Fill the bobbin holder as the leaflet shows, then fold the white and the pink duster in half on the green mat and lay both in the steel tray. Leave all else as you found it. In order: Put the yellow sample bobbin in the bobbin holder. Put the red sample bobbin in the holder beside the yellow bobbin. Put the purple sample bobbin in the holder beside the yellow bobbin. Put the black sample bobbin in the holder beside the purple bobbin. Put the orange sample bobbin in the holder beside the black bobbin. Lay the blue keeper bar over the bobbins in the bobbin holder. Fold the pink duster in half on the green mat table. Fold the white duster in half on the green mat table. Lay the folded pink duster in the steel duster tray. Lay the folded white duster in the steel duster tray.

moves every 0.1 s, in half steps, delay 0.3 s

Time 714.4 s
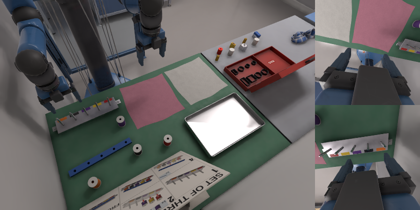C558 R410646339500600500415500447094e374596409 L497627387500600501415500447094e467593457

hold
R498496506 L509504510498500499500
R495492513498500499500 L522510524496502498500
R490488524495500496500 L540518540495502496500
R486484535493500495500 L556528558492502494500
R481480540493500497500 L567534569490502494500
R481478542493500497500 L570536572488504493500
R481480542493500495500 L572536573488504493500
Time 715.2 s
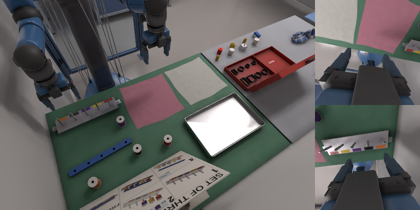C558 R409645343502600498415500447094e372597413 L503630393502600497415500448094e467595461

R481480540493500495500 L572536573490502492500
R482480538493500495500 L572534573492502492500
R482480538493500495500 L571530575492504494500
R482482538493500495500 L571528575492504494500
R482482538493500495500 L570528577492502494500
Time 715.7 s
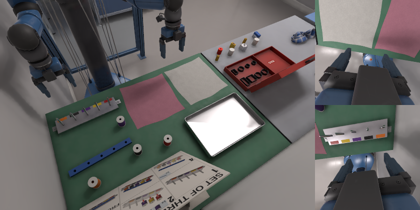C558 R404638354506599490415500447094e364599427 L523640413507599486413500450094e464598476

R482480538493500497500 L571524579493502495500
R481480535494500498500 L570520581496502494500
R482484534495500496500 L569518580496502494500
R483484532495500496500 L566516577497502497500
R487486525494500498500 L556510564499502497500
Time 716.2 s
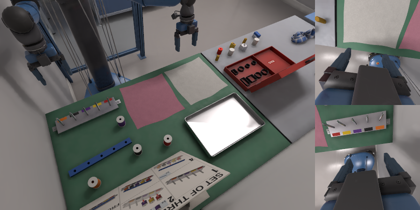C558 R399633365510598483415500447094e357599440 L543648434511597478412499453094e465599482

R491490518496500498500 L539506546
R494496510498500499500 L521502528
L507500509500500500500
hold
hold
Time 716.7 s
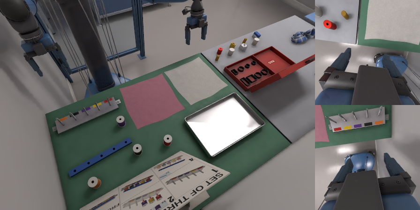C558 R396629372513597479415500447094e351597451 L557651451513596475411500455094e472598483

L500498500
hold
B500500499
B502503494
B504507486
B507512475
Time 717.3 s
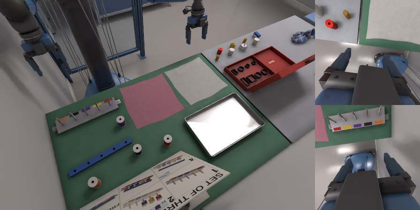C558 R395630372513597479415500447094e351596451 L558651452513596475411500455094e473597483

B510517466
B513521457
B515524450
B517527442
B520530436
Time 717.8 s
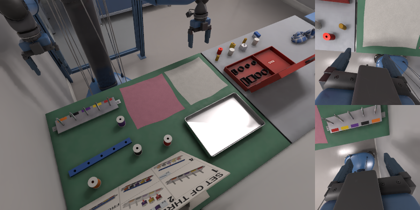C558 R393630372512597478412500452094e355596455 L561651443511596475408500460094e479597478

B521532431
B522534427
B523535424
B525536422
B525536422
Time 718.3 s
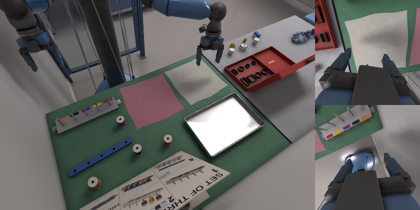C558 R389629375507597476404500472094e370596464 L568651407505596473402500481094e496597458

B524536423
B523535425
B522533428
B520531432
B518529438
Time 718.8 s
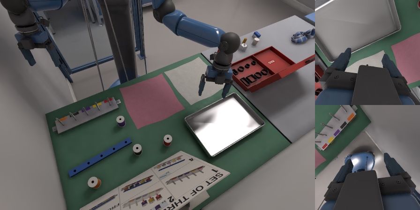C558 R383629380498597475400500505094e392596470 L563651353496596473401500514094e510597427

B516526445
B514522452
B512519460
B509515469
B506510479
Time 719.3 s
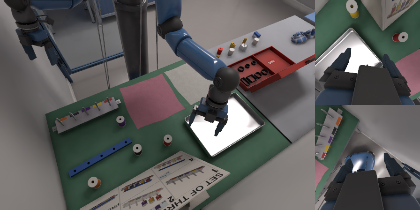C558 R379630385492597477405500530094e411596470 L547651313489596475408500538094e514597399

B503505489
R498498504
hold
hold
hold
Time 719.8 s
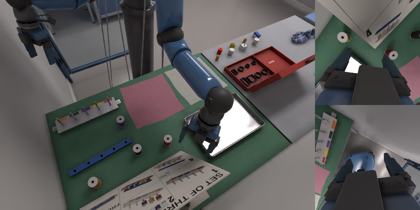C558 R378630387490597478408500540094e418596469 L537651298487596476412500548094e514597386

hold
hold
L512502492497500501500
L528502485497502503487
L545502484494504504500
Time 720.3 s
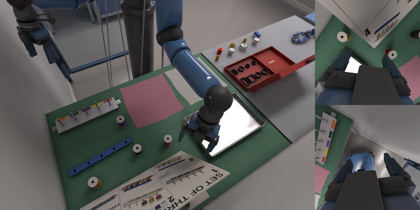C558 R378629387490597478408500540094e418596469 L537651299487596476412500548094e514597387

L557504482494504504473
L557508467494504504500
L550512451492504503480
L531512441491502505500
L511506437491500505500
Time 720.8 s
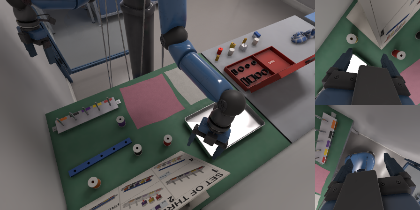C558 R378629387490597478408500540094e418596468 L546652295483595472413499550080e518596382

L499506450493498501500
L493506469
L495504487498500499500
hold
hold
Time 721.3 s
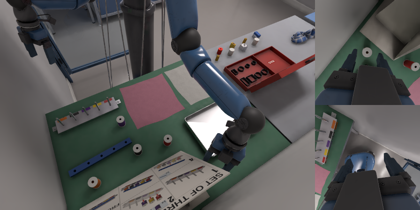C558 R378629387490597478408500540094e418596469 L553655280479592466414499551060e526590369

L500500500
L500502500500500500497
L500512500
L499524502
L498534504
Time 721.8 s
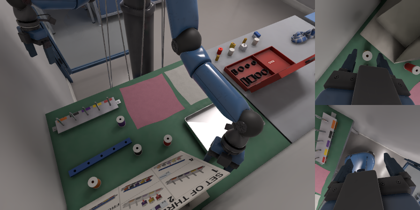C558 R378629387490597478408500540094e418596469 L552655278479591465414500551060e526589368

L500540504499500502489
L501534503
L499524502500500500482
L500514500
hold
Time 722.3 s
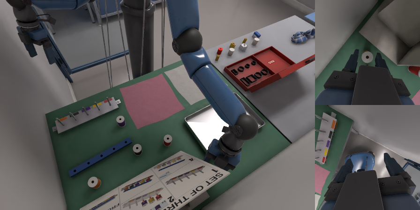C558 R378629387490597478408500540094e418596468 L552663278479591465414500551046e527589367

hold
L500506500500500500494
hold
hold
L499486502
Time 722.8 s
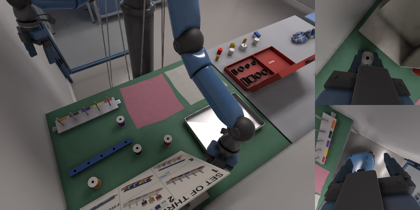C558 R378629388490597478408500540094e418596469 L552666279479591465414500551033e528588366

L498466506
L492450525501502498500
L483448551502504501500
L466452572502506501500
L450462583502508501500
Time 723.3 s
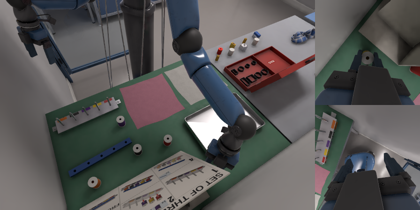C558 R378629387490597478408500540094e418596469 L552662279479591465414500551033e527589368

L435472579502508501500
L423480570502508501500
L414486562502508501500
L407490553502508501500
L402492544502508501500
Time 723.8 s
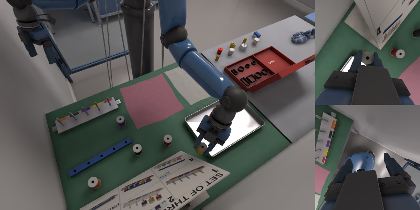C558 R378629387490597478408500540094e418596469 L541651298478592467417500556033e516597387

L399492541499506502500
L400494539499506502500
L399494534
L398494532499506502500
L398494532499506502500
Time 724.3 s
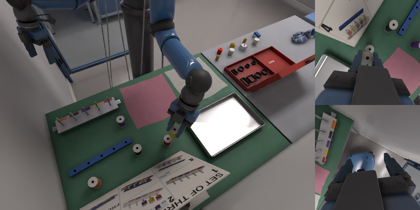C558 R378629387490597478408500540094e418596468 L516648312476592470421499561033e506599406

L400494532501506503500
L400494532
L398494533499504502500
L399494536499506502500
L400492539499506502500
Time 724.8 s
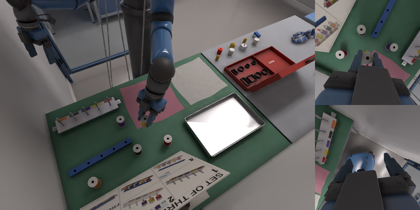C558 R378629387490597478408500540094e418596468 L488646322474592471424499565033e507598419

L402492539499506502500
L403492542499506502500
L402490544499506502500
L406494544
L416498541499504502500
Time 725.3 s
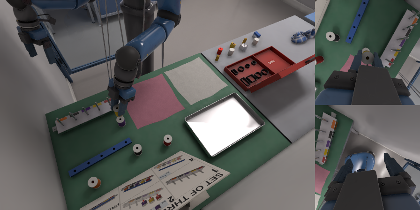C558 R378629387490597478408500540094e418596468 L461645333473592471427500568033e515598419

L437504532
L459508522
L478506511502502501500
hold
hold
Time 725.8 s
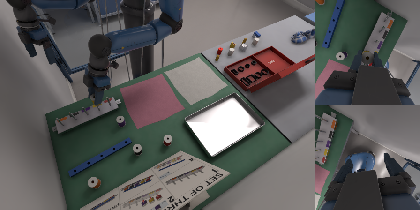C558 R378629387490597478408500540094e418596468 L438644344471591471430501571033e516599412

hold
L502508501
L504518502
L502532501
L500542500
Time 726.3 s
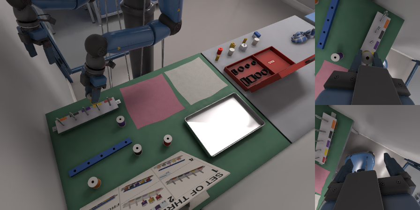C558 R378629387490597478408500540094e418596468 L435644345471591472430500572033e515599411

L500550500
L500552500
L500544500
L500532500500500500511
L500518500
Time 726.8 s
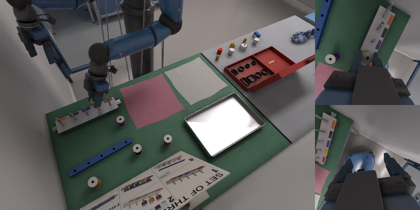C558 R378629387490597478408500540094e418596469 L435654346471591472430500572033e515599411

L500506500
hold
hold
hold
hold
